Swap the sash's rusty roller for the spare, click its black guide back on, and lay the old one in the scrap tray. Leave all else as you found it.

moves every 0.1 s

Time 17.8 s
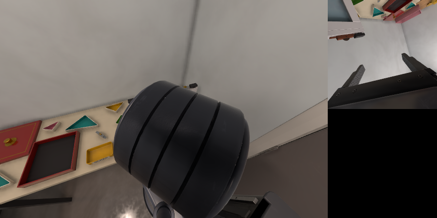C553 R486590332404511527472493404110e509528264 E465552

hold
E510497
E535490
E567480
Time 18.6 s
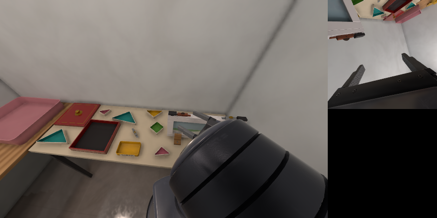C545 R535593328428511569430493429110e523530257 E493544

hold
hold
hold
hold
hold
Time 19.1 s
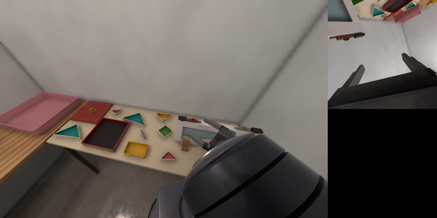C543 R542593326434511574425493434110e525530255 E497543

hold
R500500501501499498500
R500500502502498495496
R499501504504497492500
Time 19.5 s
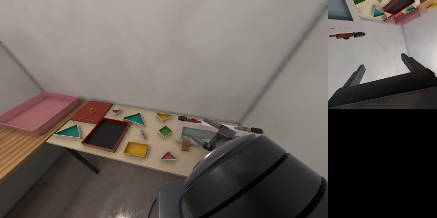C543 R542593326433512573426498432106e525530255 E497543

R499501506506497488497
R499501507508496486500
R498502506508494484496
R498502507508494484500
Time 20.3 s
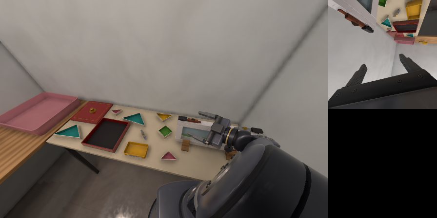C543 R540595332429527565449545427096e527530252 E497543

R498502507508493485495
R498502507509493485500
R499503507509492485497
R499503506508492486500
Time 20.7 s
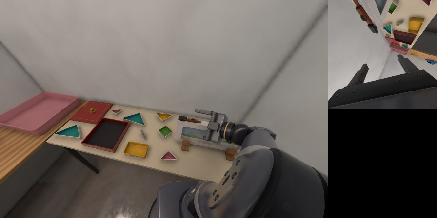C543 R539596335429535561470564429088e529530251 E497543

R499502506508491486497
R498502507509491486500
R498503507509491486497
R499503507509490486500
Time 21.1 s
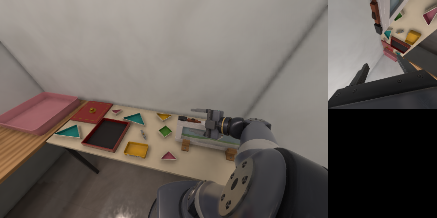C543 R538597338429542556495577436082e531530251 E497543

R499502507508490487500
R499502507508490487500
R499503506509490487495
R499503506509490487500
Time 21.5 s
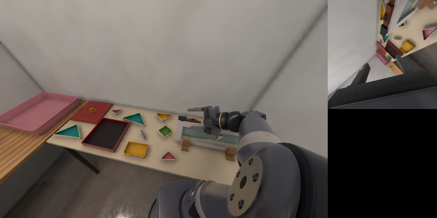C543 R537599341430550551520583448077e533530252 E497543

R499503507508489487497
R498502507508489488500
R499503507509489488497
R499503506508488488500
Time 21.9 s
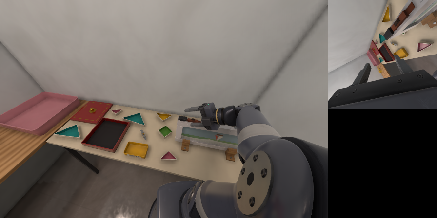C543 R537600344432557546544582464071e535529253 E497543

R499503506508488488500
R499502507508488489500
R499502506508488489495
R499503506508487489500
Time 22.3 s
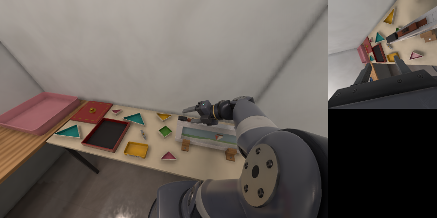C543 R536601347434563541563576484066e538529255 E497543

R499503506508487489497
R499503507508487489500
R499503506508486489497
R499503506507486489500
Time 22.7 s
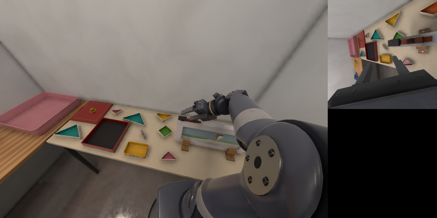C543 R535602349437569536575566504060e540529258 E497543

R499503506507486490497
R499503506507486490500
R499503506507486490497
R499502507507486491500
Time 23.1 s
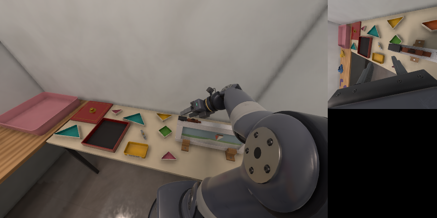C543 R535604352442576530581550530054e541528261 E497543

R499503507506485491497
R500503506506485491500
R500503506506485491500
R499503506506485492500
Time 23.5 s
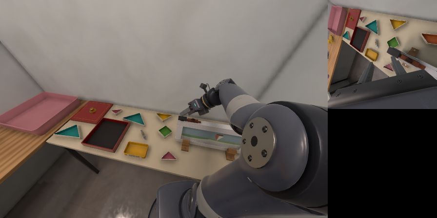C543 R535605355446581524577535553051e543528265 E497543

R499503506506484492500
R500503506506484492500
R499502506506484492500
R499503506505484492500
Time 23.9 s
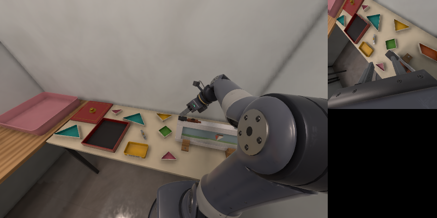C543 R534606358451585519567523571051e544529269 E497543

R500503506505483492500
R500503506505483492500
R499503506505484493500
R499504506504483493500
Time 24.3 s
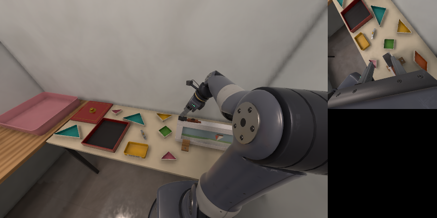C543 R534608360457589514549510587051e544529274 E497543

R500504506504483493500
R500503505504484494500
R500502504503486495500
R500502503502490496500
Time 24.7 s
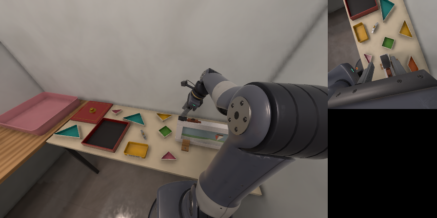C543 R534610363463593508525501597051e544530278 E497543

R500501502501494498500
R500500500501497499500
hold
hold
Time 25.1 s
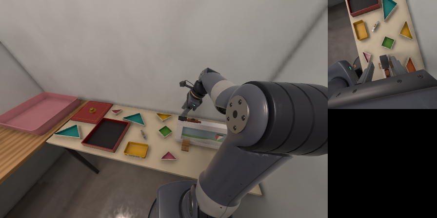C543 R533610364464593508521500598051e544530279 E497543

R501500500
hold
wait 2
R501505499
R502513499500501500492
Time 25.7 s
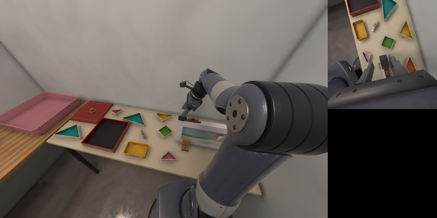C543 R534612364464593508521500598051e544530279 E497543

R502523499500502500500
R503528499500502500490
R502524499
R501516499
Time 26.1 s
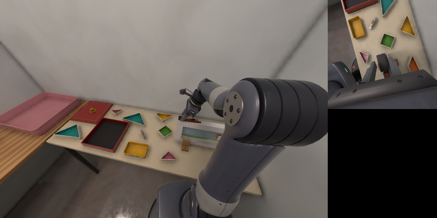C544 R534622363464593509523500597037e545530283 E497543

R501508499
hold
hold
R500499500500500500463
hold
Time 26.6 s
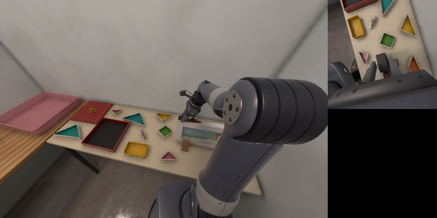C543 R535623363464593508523500597037e545531284 E497543

hold
hold
hold
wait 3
R500496499
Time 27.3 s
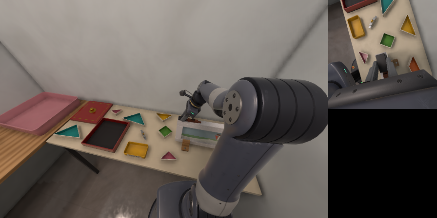C544 R534623363464593508523500597025e545531284 E497543

R500491499
R500486499
R500479499
R501484499
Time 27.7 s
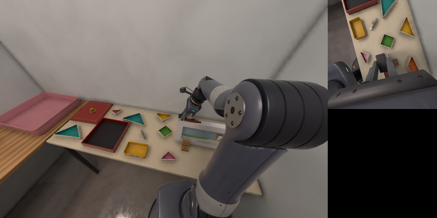C543 R534618363465593509523500597025e545530282 E497543

R501488500
R501493500
hold
hold
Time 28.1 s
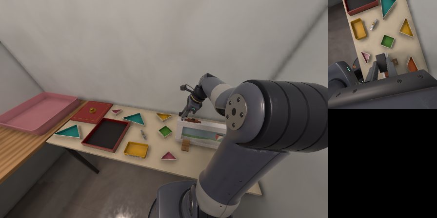C543 R535615363464593508523500597025e545530280 E497543

R500494498500501500500
R500487495
R502481485500503500500
R503480474500504500500
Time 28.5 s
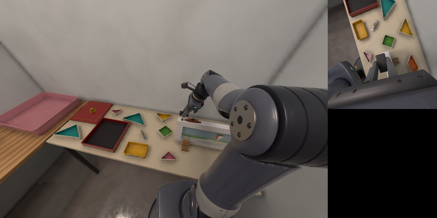C544 R535610360465593509526500597025e544529275 E497543

R504491462500505500500
R505506455500505500500
R505521455500506500500
R504532460499506500500
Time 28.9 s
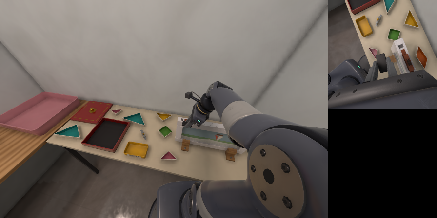C543 R536612343466593513534499594025e541529258 E497543

R504541466499506500500
R504544472500506500500
R503548477500506500500
R503549481500506499500
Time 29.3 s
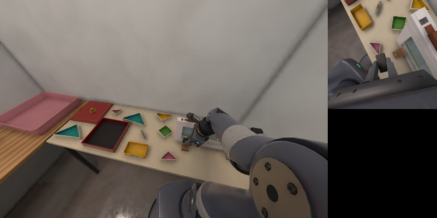C543 R538634329466593516543500590025e540529254 E497543

R502551485500506499500
R502552489500506500500
R502552492500506500500
R502551494500506500500
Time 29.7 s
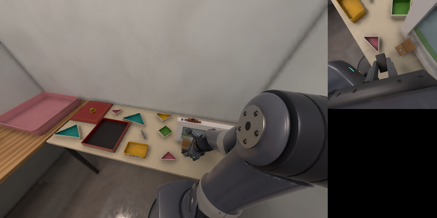C543 R538657325468593519551500586025e544529271 E497543

R502547495499506499500
R502542496499505499500
R501536497500504499500
R501529498
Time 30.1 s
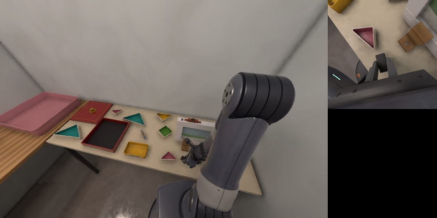C544 R538675323470593521557500582025e552536298 E497543

R501520499500501500500
R501511499
R500506500
R500505500
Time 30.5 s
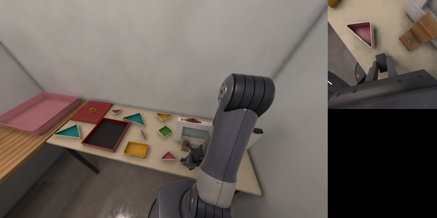C543 R538681323470593521558500582025e555541308 E497543

R500504500500500500510
R500501500500500500509
hold
hold
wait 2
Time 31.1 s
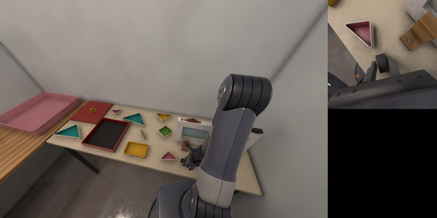C543 R538681323470593521558500582034e556542310 E497543

R500494500500500500504
R500486500500500500508
R500476501501499500500
R500467502501498500500
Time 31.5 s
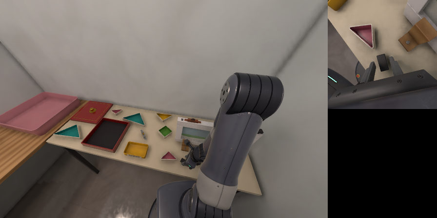C544 R538675323470593521557500582042e553537301 E497543

R500459503501496500500
R500453504500494501500
R502450505499493501500
R503449508499493500500
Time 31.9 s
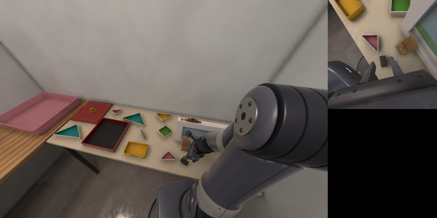C543 R539655325468593519550500587042e545529272 E497543

R504449511500493500500
R504449514500493500500
R505452518500493501500
R506453522500493501500
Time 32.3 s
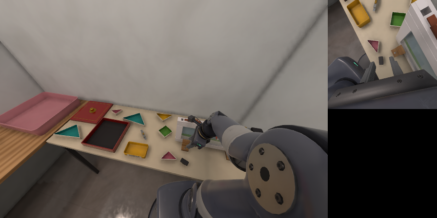C543 R540636330467593516542499591042e540529257 E497543

R507455527500493501500
R508457531500492501497
R510463536500492501500
R512469540500493501500
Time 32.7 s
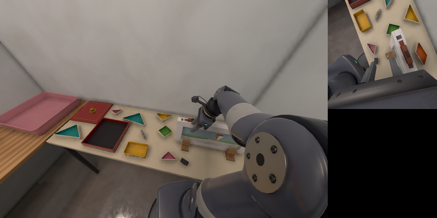C543 R545614343465593511531500595039e542528262 E497543

R512479540500494500500
R511491538500494500500
R507501528500495501500
R504508516500497501500
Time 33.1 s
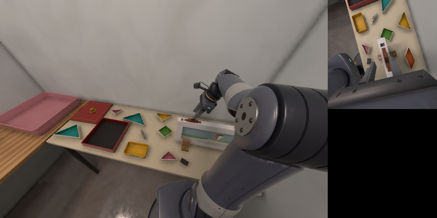C544 R549609358464593508522501597039e546529277 E497543

R502507506
R501503501
hold
hold
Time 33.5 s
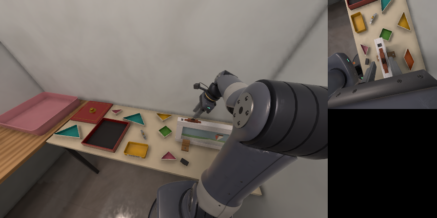C543 R550611360464593508521500598039e547530279 E497543

hold
R500505499
R500512499500501500493
R500521499
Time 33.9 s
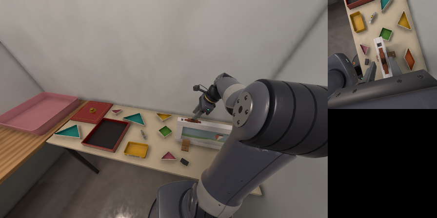C543 R550615360464593508522500597034e547530280 E497543

R499526499500502500489
R500522499
R500515499
R500507499
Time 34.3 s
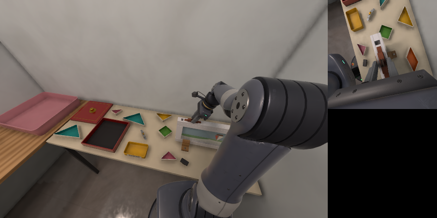C544 R549624360464593508524501597028e548531283 E497543

hold
hold
R501500500500500500473
hold
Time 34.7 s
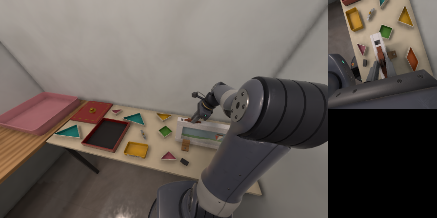C543 R549624360464593508524501597017e548531283 E497543

hold
R500499499
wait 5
R500499499
hold
R500499499500500500500
hold
hold
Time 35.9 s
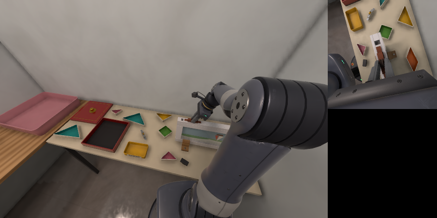C544 R549624360464593508523500597015e548531283 E497543

R500493499
R499485499
R495478498
R487475497500501500500
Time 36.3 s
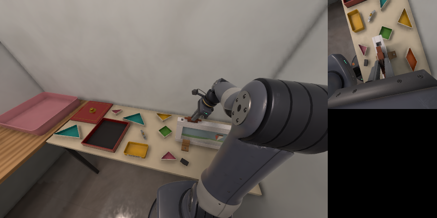C544 R548618359464593508524500597015e547530280 E497543

R471479497500503500500
R457488496500503500500
R449498495500503500500
R448507495500504501500
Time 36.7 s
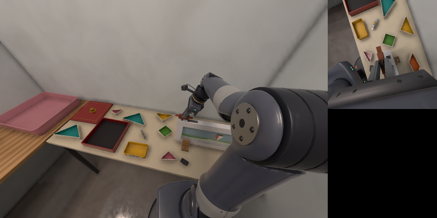C543 R532612358466593510528500596015e543529273 E497543

R449517495500504501500
R451525495500504501500
R456531495501504501500
R461537496501504500500
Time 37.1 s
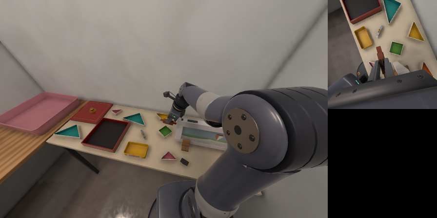C543 R513621357466593512533500594015e541529275 E497543

R467542496500503500500
R471546497500503501500
R477549498500504501500
R482551498500504500500
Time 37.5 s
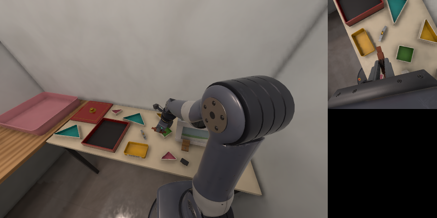C543 R497642355466593514538500592015e535532287 E497543

R487553498500504500500
R492553498500504500500
R496550499500504500500
R498545499500503500500
